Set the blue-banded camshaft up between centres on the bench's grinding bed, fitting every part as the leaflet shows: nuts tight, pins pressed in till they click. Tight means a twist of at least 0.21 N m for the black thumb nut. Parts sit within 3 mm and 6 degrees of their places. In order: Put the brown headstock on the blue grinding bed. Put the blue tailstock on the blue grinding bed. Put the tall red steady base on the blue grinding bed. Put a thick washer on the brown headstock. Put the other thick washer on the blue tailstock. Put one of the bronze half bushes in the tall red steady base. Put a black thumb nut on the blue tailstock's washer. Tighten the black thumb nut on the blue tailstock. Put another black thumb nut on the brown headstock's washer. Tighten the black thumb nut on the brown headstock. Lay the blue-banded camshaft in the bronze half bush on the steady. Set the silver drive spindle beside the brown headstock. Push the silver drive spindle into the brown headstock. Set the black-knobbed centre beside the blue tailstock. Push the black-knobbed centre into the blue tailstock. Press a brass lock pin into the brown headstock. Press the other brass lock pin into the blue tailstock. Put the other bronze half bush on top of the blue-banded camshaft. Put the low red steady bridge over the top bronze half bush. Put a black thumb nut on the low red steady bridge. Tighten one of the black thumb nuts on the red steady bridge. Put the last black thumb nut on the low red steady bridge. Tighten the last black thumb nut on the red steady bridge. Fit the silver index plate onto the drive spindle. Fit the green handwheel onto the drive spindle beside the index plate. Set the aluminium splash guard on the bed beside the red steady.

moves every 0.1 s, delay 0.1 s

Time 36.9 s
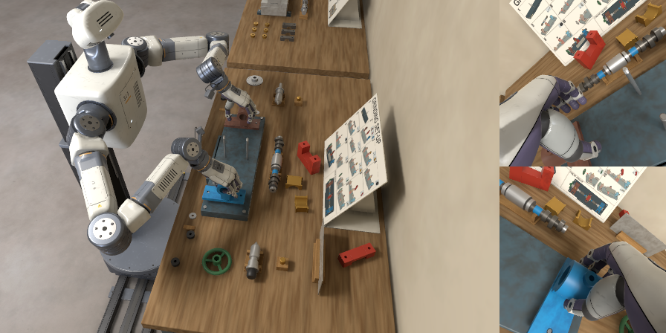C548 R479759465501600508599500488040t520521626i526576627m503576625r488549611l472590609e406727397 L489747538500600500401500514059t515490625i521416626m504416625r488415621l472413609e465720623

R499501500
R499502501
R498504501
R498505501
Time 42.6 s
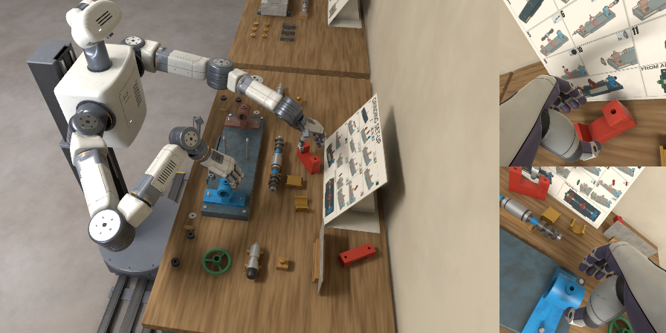C548 R479747465500600508599501487059t515510625i521584625m504584626r488584621l472586609e409723397 L556761515499600500408500460060t515490625i521416626m504415625r488415621l472413609e472714562

hold
L500510500
L500521500
L500530500
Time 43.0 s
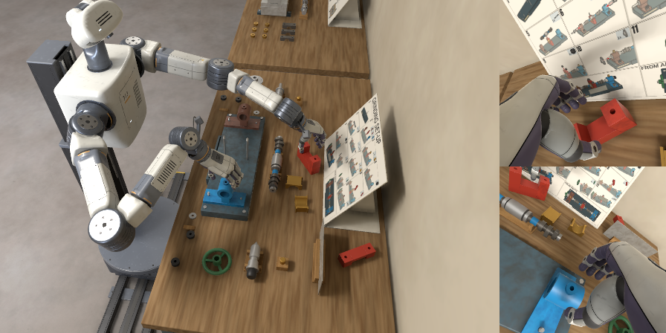C548 R478747464500600508599501487059t515510625i521584625m504584626r488584621l472586609e409723397 L556764515500600500408500460060t515490625i521416626m504415625r488415621l472413609e472714562

L500532499
L500529500
L499523500
L500512500
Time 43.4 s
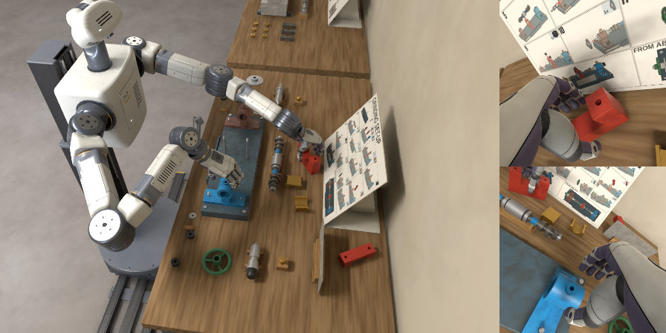C548 R479747464500600508599501487059t515510625i521584625m504584626r488584621l472586609e409723397 L556775515500600500408500460060t515490625i521416626m504415625r488415621l472413609e471720560

hold
hold
L500500500
hold
Lt502485500i500514500m500512500
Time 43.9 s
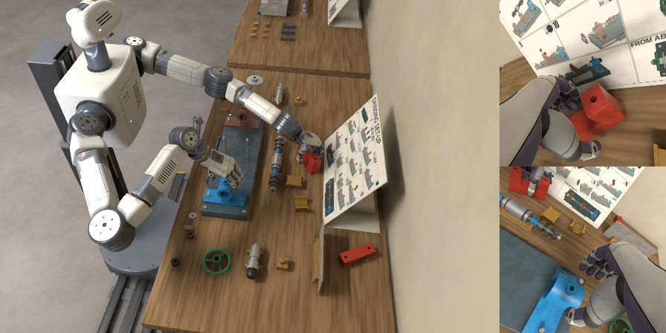C548 R479747464500600508599501487059t515510625i521584625m504584626r488584621l472586609e409723397 L556777515500600500408500460060t515490625i521416626m504415625r488415621l472413609e470722560

Lt502478501i502508502m499508503
Lt504466494i502517498m500516496
Lt505466490i501517497m500516495
Lt505464486m501516495
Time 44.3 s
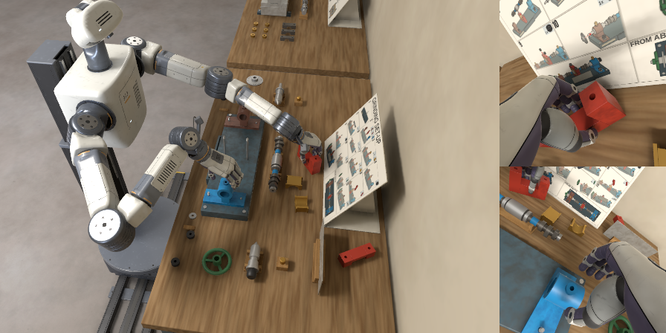C548 R479747464500600508599501487059t515510625i521584625m504584626r488584621l472586609e409723397 L556778515500600500408500460029t518471625i523427626m504427625r488415621l472413609e470722560

Lt503464485i499516496m501515494
Lt502464484m501515494
Lt502465484i499517496m500516494
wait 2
Li498518496
hold
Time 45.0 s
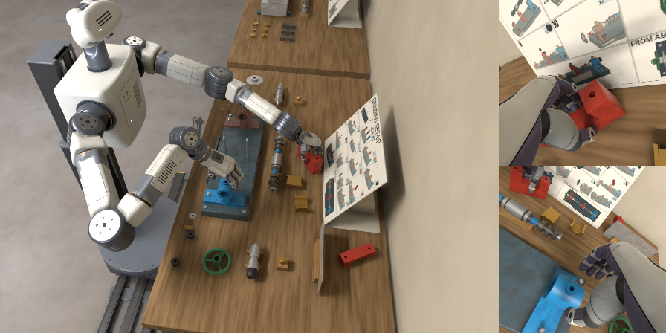C548 R479747464500600508599501487059t515510625i521584625m504584626r488584621l472586609e409723397 L556778515500600500408500460028t519470625i524426626m504427625r488415621l472413609e470722560

L500498500
hold
hold
L499486501
L497474500500502500500
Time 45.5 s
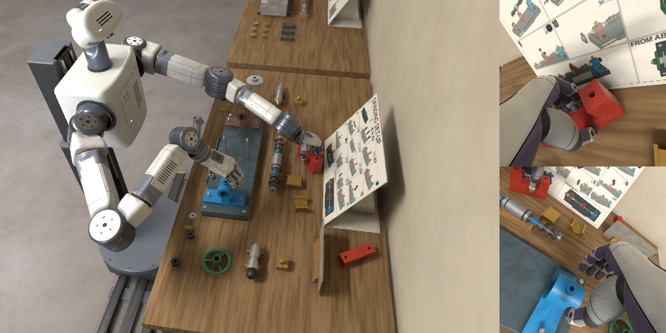C548 R479748464500600508599501487059t515510625i521584625m504584626r488584621l472586609e409723397 L556777515499600500408500460028t519470625i524425626m504427625r488415621l472413609e470721560

L491466500500509499500e510488532
L483468500500515500500e511490541
L478472502500519500500e509494547
L477476501499520501500e506495541
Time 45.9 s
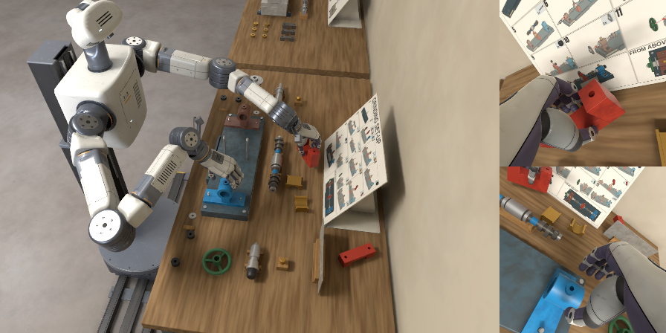C548 R479748464500600508599501487059t515510625i521584625m504584626r488584621l472586609e408723397 L552766515500600500404500473028t519469625i524425626m503426625r488415621l472413609e473718570

L477480500500520500500e503496537
L477481500500520500500e502496532
L476481500500520500500e500496531
L476480501500521501500e499494530
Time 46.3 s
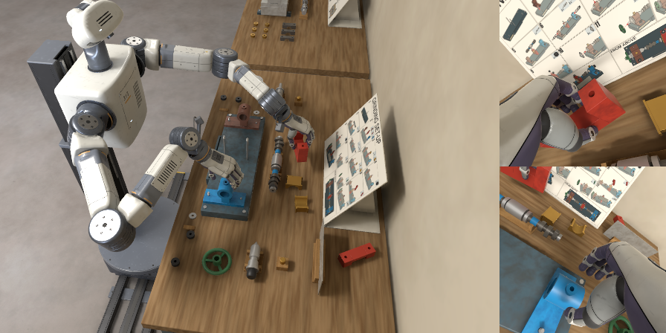C548 R479748464500600509599501487059t515510625i521584625m504584626r488584621l472586609e408723397 L542758515500600500400500503028t519469625i524425626m503427625r488415621l472413609e475717588

L477480501500521501500
L477480500500521500500
L477480500500520500500
L477480500500520500500
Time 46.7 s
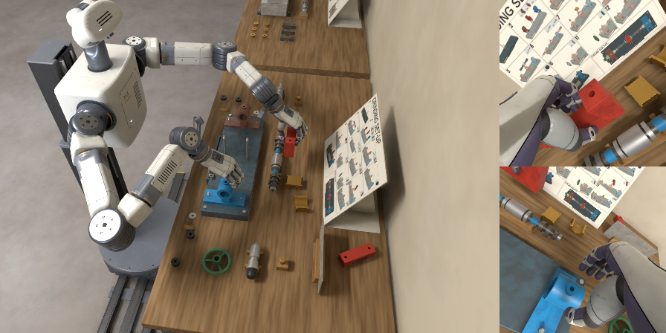C548 R479748464500600508599501487059t515510625i521584625m504584626r488584621l472586609e408723397 L533751515501600501405500530028t519469625i524425626m503427625r488415621l472413609e474715597

L478480501500520501500
L477481500499520501500
L477481500500520501500
L477481500500520500500
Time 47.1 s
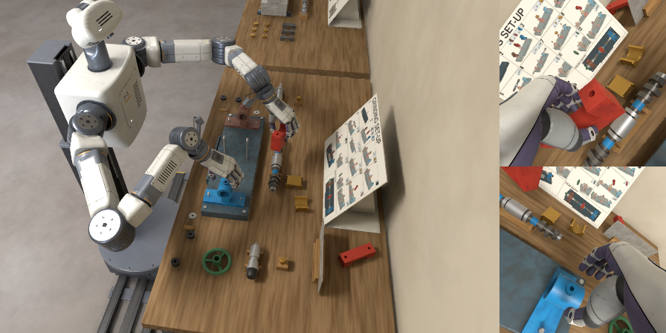C548 R479748464500600508599501487059t515510625i521584625m504584626r488584621l472586609e408723397 L524744515500600500416500555028t519469625i524425626m503427625r488415621l472413609e473714604

L478480500500520500500e497494513
Re501504501 L477480501499520500500e497493512
L477480501500520500500e498494509
L477481501500519501500e498495508
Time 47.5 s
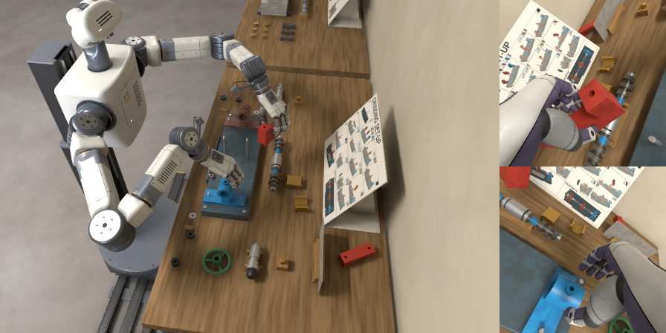C548 R479748465500600509599501487059t515510625i521584625m504584626r488584621l472586609e409724397 L516738516500600500434500575028t519469625i524425626m503427625r488415621l472413609e472712609

L477481500500520501500e499493505
L477481500500520501500
L478481500500520500500
L478480500500520500500
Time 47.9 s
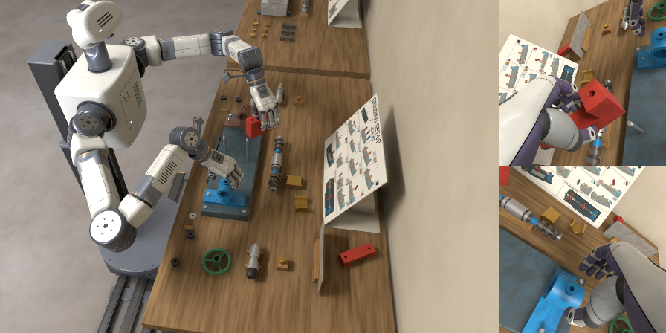C548 R479747464500600508599501487059t515510625i521584625m504584626r488584621l472586609e409724397 L507731516500600501457499590028t519469625i524425626m503427625r488415621l472413609e471710611

L477482501500520500500
L477483500500519500500
L478487500500518500500
L479489500500518501500
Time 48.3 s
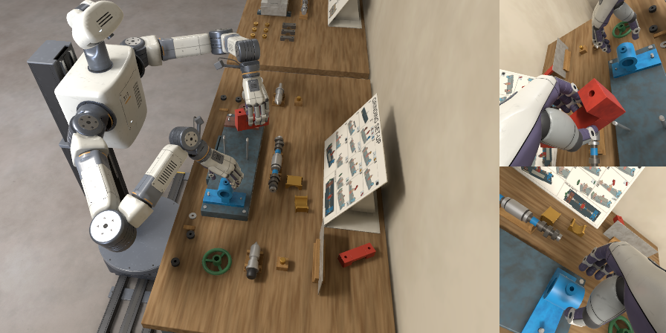C548 R479747464500600508599501487059t515510625i521584625m504584626r488584621l472586609e409724397 L499725516500600501479499598028t519469625i524425626m503427625r488415621l472413609e471709611

L480493500500518501500
L481496501500517501500
L481504501500516500500
L482512501500515500500
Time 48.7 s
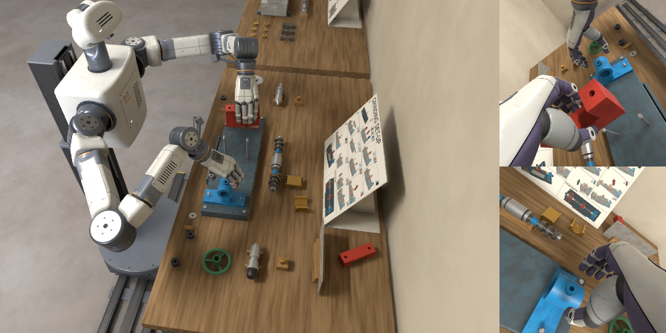C548 R479747464500600508599501487059t515510625i521584625m504584626r488584621l472586609e409724397 L491724516500600501506499600028t519469625i524425626m503427625r488415621l472413609e472710609

L486523500500513500500e498514503
L491530500500509500500e497515505
L495530500
L497525500500502501500
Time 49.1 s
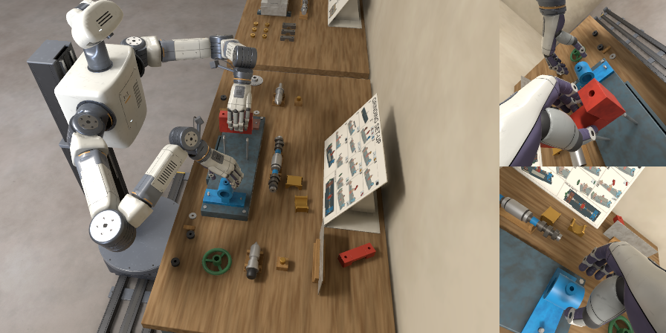C548 R479748464500600508599501487059t515510625i521584625m504584626r488584621l472586609e409724397 L486735516500600501519499598028t519469625i524425626m503427625r488415621l472413609e471716611

L499513500
L499504500
hold
hold
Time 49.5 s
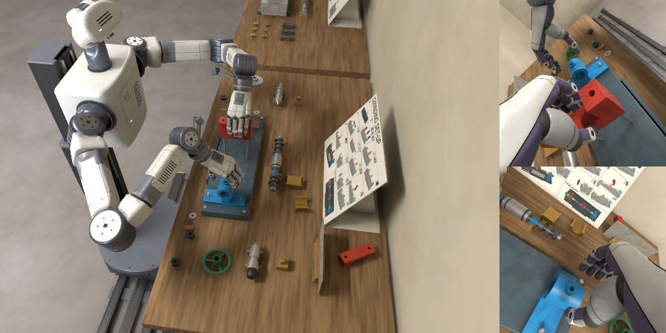C548 R479747464500600508599501487059t515510625i521584625m504584626r488584621l472586609e409724397 L486739516499600501519499598028t519469625i524425626m503427625r488415621l472413609e470719611

hold
L500498500
L500499500499500499500
L499500500499501499500
L499501501
L499501500499501499500
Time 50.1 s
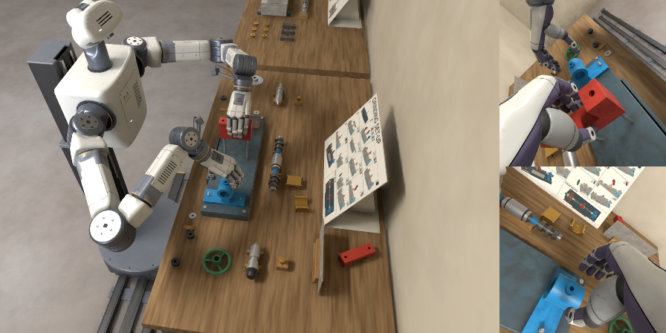C548 R479747464500600508599501487059t515510625i521584625m504584626r488584621l472586609e409724397 L486740516500600500520500598028t519469625i524425626m503427625r488415621l472413609e470719612

L499501500499501499500
L499501500
L500502501
L500503501
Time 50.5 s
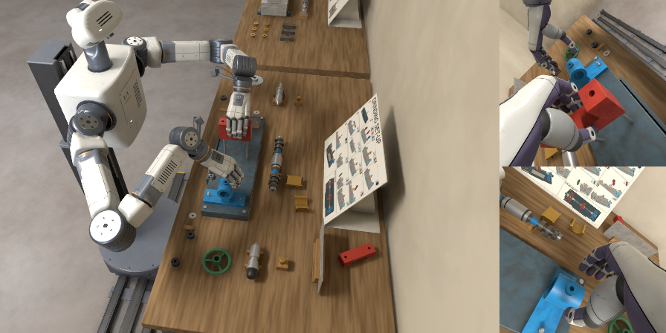C548 R479747464500600508599501487059t515510625i521584625m504584626r488584621l472586609e409724397 L486741516501600499521500598028t519469625i524425626m503427625r488415621l472413609e470720612

L499503500
L499503500
L499503500
L500503500
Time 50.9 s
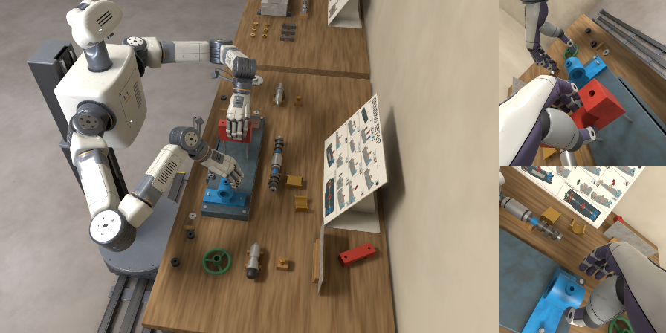C548 R479747464500600508599501487059t515510625i521584625m504584626r488584621l472586609e409724397 L486743516501600499521500598028t519469625i524425626m503427625r488415621l472413609e469721612

L501502500500499499500
hold
L499499501500501500500
L498499501500503500500
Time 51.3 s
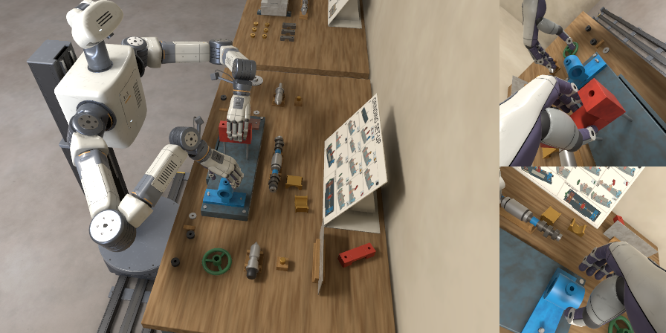C548 R479747464500600508599501487059t515510625i521584625m504584626r488584621l472586609e409724397 L486744516502600499520500598028t519469625i524425626m503427625r488415621l472413609e469722613

L499499500500501500500
L500498498500498500500
L500498499
L500499502500500500500
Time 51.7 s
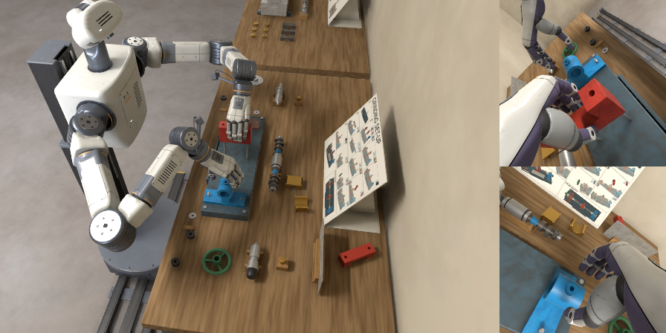C548 R479747464500600508599501487059t515510625i521584625m504584626r488584621l472586609e409724397 L486744516501600500520500598028t519469625i524425626m503426625r488415621l472413609e469722612

L500500502
L499502500
hold
hold
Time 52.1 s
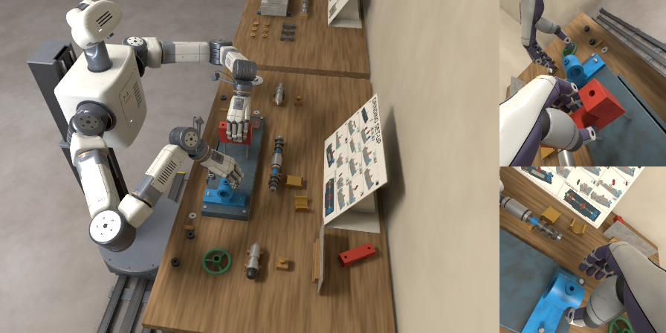C548 R479747464500600508599501487059t515510625i521584625m504584626r488584621l472586609e409724397 L486745516501600500521500598028t519469625i524425626m503426625r488415621l472413609e469722613

hold
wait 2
L500507500
L500515500
L500522500
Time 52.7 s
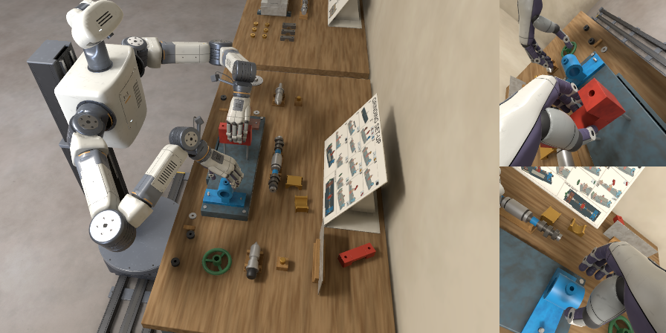C548 R479747464500600508599501487059t515510625i521584625m504584626r488584621l472586609e409724397 L486747516501600500521500598028t519469625i524425626m503426625r488415621l472413609e469723613

L500522500499501500500
L499523500
L499523500
L500520500
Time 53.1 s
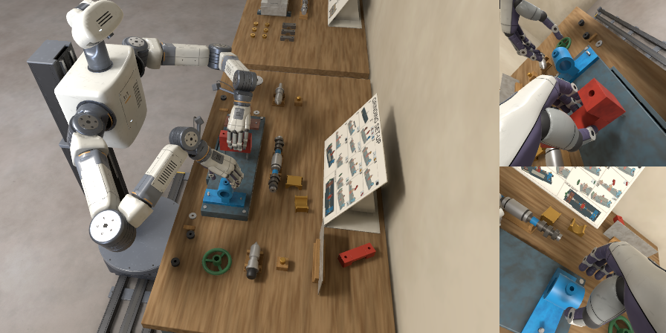C548 R479747464500600508599501487059t515510625i521584625m504584626r488584621l472586609e409724397 L486758516501600499522501598028t519469625i524425626m503426625r488415621l472413609e467729614

L500516500
L500509500
L499503500
hold
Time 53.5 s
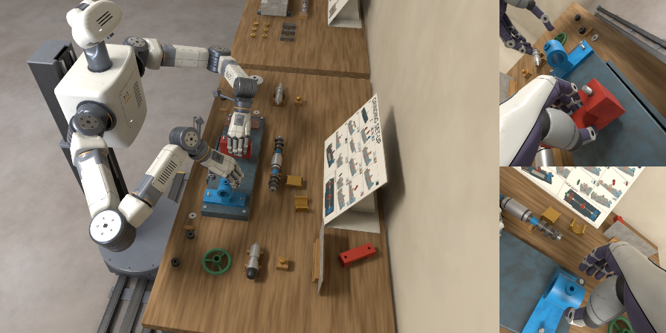C548 R479747464500600508599501487059t515510625i521584625m504584626r488584621l472586609e409724397 L486763516501600499522501598028t519469625i524425626m503427625r488415621l472413609e466732614

hold
hold
L500499500
L499501500
L499503500
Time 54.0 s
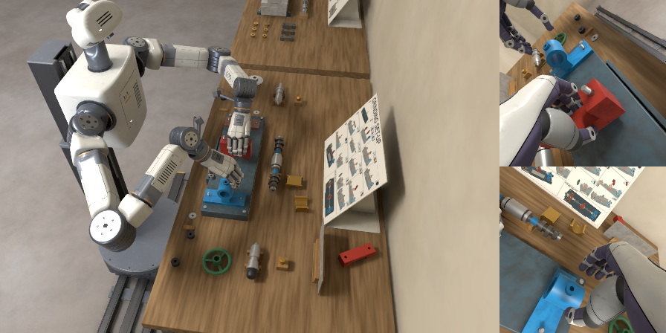C548 R479747464500600508599501487059t515510625i521584625m504584626r488584621l472586609e409724397 L486763516501600499522501598028t519469625i524425626m503426625r488415621l472413609e466732614

L499504500e500498501
L500504500
L500504500
L499504500
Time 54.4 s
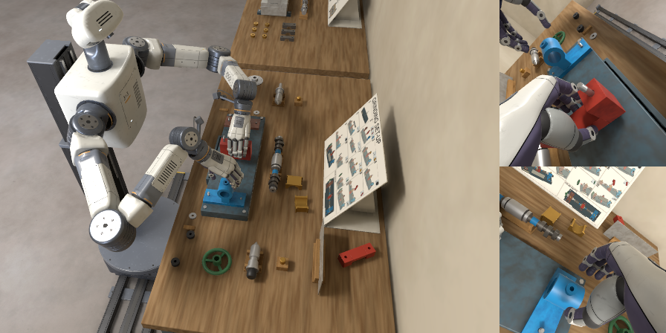C548 R479747464500600508599501487059t515510625i521584625m504584626r488584621l472586609e409724397 L486766516501600499522501598028t519469625i524425626m503427625r488415621l472413609e466732614

L499504500
L500504500
L500504500
L500504500
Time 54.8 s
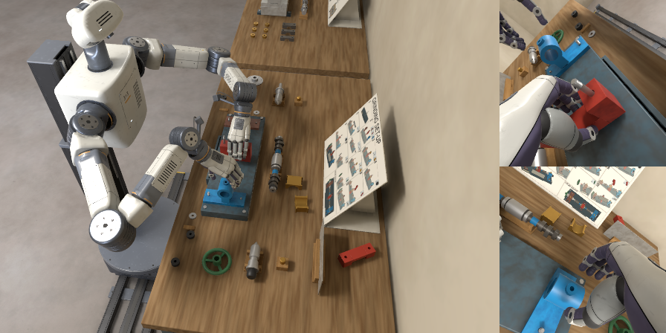C548 R479748464500600508599501487059t515510625i521584625m504584626r488584621l472586609e409724397 L486768516501600499522501598028t519469625i524425626m503427625r488415621l472413609e465733614

L499504500
L499503500
hold
hold
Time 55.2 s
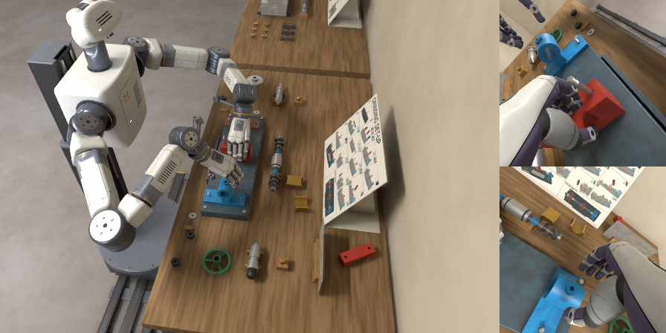C548 R479747464500600508599501487059t515510625i521584625m504584626r488584621l472586609e409724397 L486769516502600499522501598029t519470625i524425627m503426625r488415621l472413609e465734615

L500503500t500482494i499509499m500508498
Lt500501500i500501500m500501500
Lt500502500i500498500m500498500r500498500l500498500
Lt500504500i500496500m500496500r500495500
Lt499513500i500491499m500490500r500490500l500493498
Lt497514499i499495499m500492500r500495500l501495498
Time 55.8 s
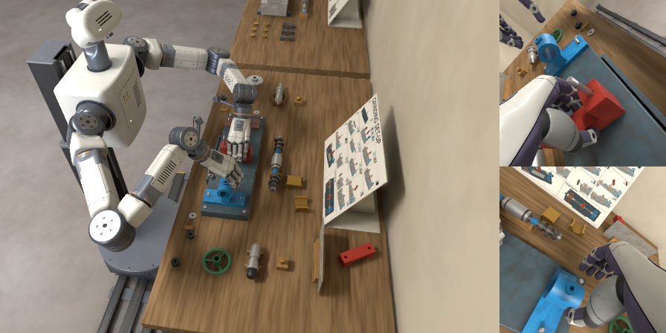C548 R479747464500600508599501487059t515510625i521584625m504584626r488584621l472586609e409724397 L486769516502600499522501598040t519476625i524420626m503422626r488410622l472410609e465734614

L500502501501500501500t497510499i498500499m501499499r500501500l501499499
Lt497503500i498504500m501504500r500507500l501504501
Lr500509500l500507501
Li499502500m500502500r500509500l500507501
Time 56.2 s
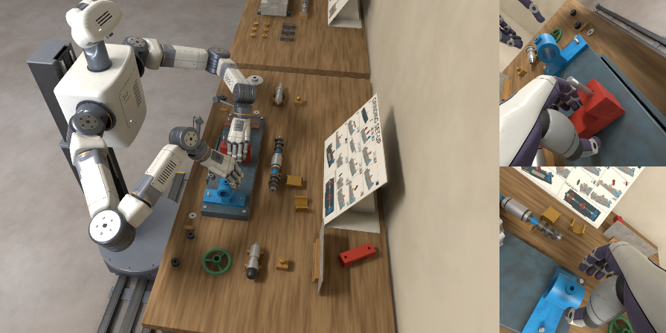C548 R479747464500600508599501487059t515510625i521584625m504584626r488584621l472586609e409724397 L486769516502600499522500597049t516485625i521421626m504421626r488414622l473412609e465734614

L500497500t499499500r500508500l499505500
L500488500l500504500
L500477500r500502500l500503500
L500469500
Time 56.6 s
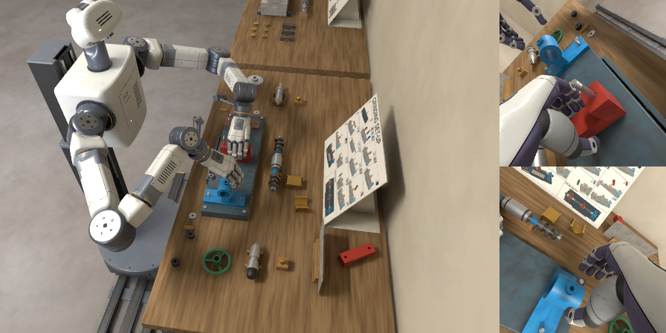C548 R479747464500600508599501487059t515510625i521584625m504584626r488584621l472586609e409724397 L486765516501600499522500598047t515484625i521422626m504422625r488421622l472418609e466732614

L500466500
L500466500
L500469500
L500475500
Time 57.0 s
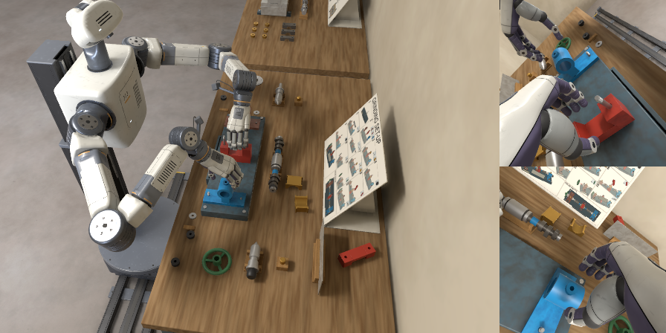C548 R479747464500600508599501487059t515510625i521584625m504584626r488584621l472586609e409724397 L486752516501600499522500598047t515484625i521422626m504422625r488421622l472419609e468726613

L500483500
hold
hold
hold
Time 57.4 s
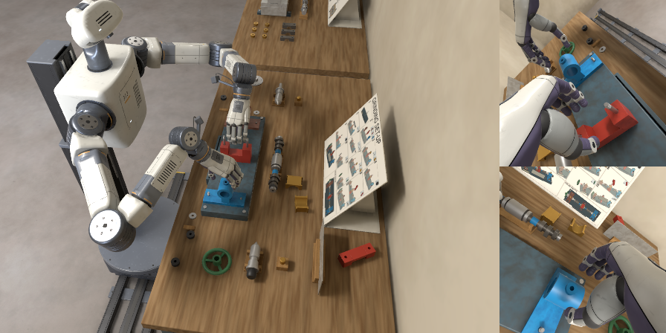C548 R479747464500600508599501487059t515510625i521584625m504584626r488584621l472586609e409724397 L486748516501600500522500598047t515484625i521422626m504422625r488421622l472419609e469724612

hold
hold
hold
L500501500
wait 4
Lt500503500i500496500m500505498r500501500
Lt500512501i498487501m500520488r500515494l501506500
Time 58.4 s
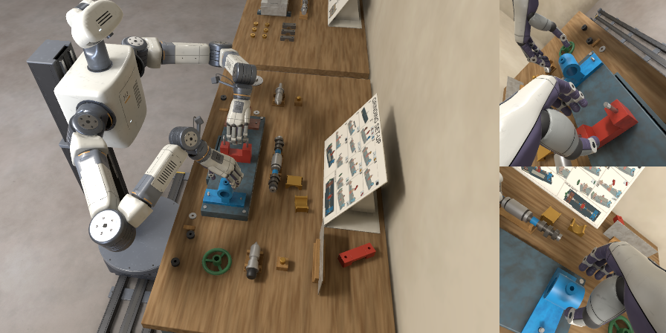C548 R479747464500600508599501487059t515510625i521584625m504584626r488584621l472586609e409724397 L486748516501600500522500598048t515485625i521421626m504423625r488421622l472419609e469724612

Lt500521500i496480500m501532468r501533477l504526492
Lt500524498i495481498m502527459r502535458l507541472
Li496485497m502514467r504522456l505533456
Lt500509498i498492498m501503481r502505471l503514463
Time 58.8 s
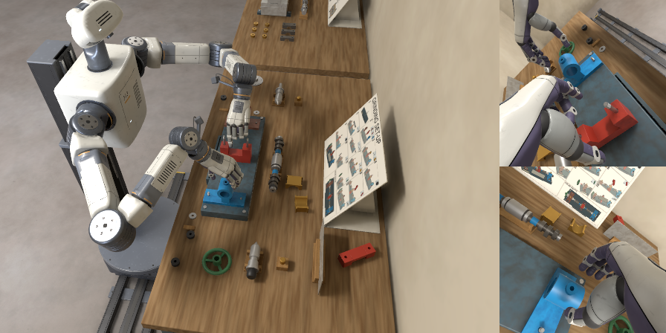C548 R479747464500600508599501487059t515510625i521584625m504584626r488584621l472586609e409724397 L486748516501600500522500598067t515509624i516398625m506456583r490460581l478460582e469724612

Lm500501492r500500486l501501479
Lm500500496r500500494
L500498501t500490502i500505502m500500498l501500496
L501488502500499500500t500488502i500511502l500500498
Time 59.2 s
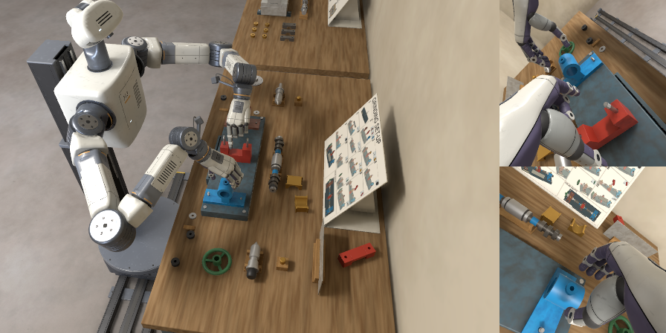C548 R479747464500600508599501487059t515510625i521584625m504584626r488584621l472586609e409724397 L486748516501600500522500598069t515510624i515395624m506456575r490460567l479461561e469724612

L502476505500497500500t500487501i500511501e502484504
L504471514500491500500t500491497i500512496
L506475524500485500500t500491492i500510491
L508486531500481500500t500489485i500514482
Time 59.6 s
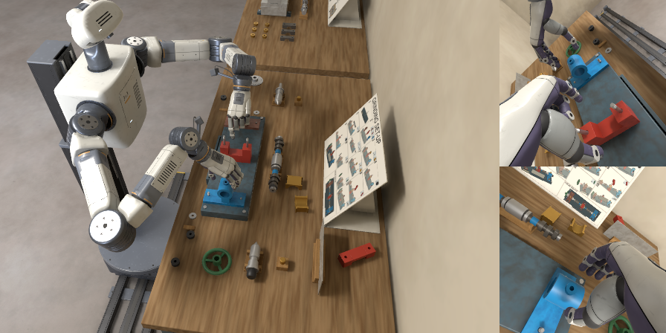C548 R479747464500600508599501487059t515510625i521584625m504584626r488584621l472586609e409724397 L487739521501600500512500599045t515494622i515413622m506456574r490460566l479461560e468719617

L509496534500480500500t501490485i501511486
L509505534500479500500t501488489i501510492
L509508533500479500500t500494497i501504499m500500499r500500499l500500499
L509509533500479500500t500498498i501503499m501500500r499500500l501500500
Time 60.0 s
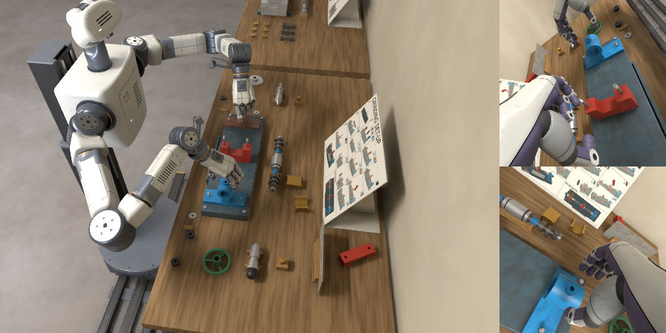C548 R479747464500600508599501487059t515510625i521584625m504584626r488584621l472586609e409724397 L491739534501600500483500599025t516481607i516426608m506456574r490460566l479461560e461718630

L509508533500480501500t500497498i500504498m500500499l500500499
L510508535500479500500t501489496i502511496m500500497r500499498l500499498
L509509534500480500500t500499500i500502500m499500500r500499500l500499500
L509509534500479500500t501495499i501505499m500500499r500500498l500500499
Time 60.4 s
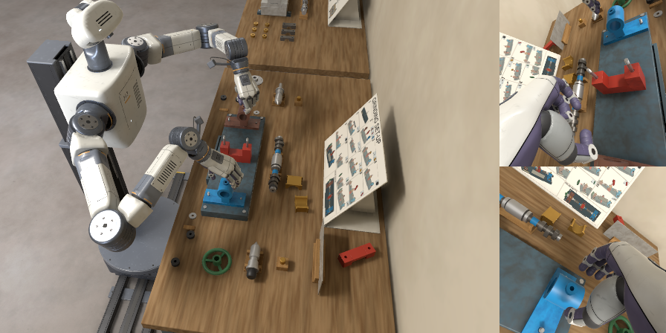C548 R479747464500600508599501487059t515510625i521584625m504584626r488584621l472586609e409724397 L494742547501600500457501590014t516474605i518434605m506456572r490459565l479460558e453719641

L509509534500479500500t500504501i499494502m500500502r500500501l500500501
L509508533500479500500l500501501
L510508533500479500500t500504501e480494518
L510509534500479500500r500500501
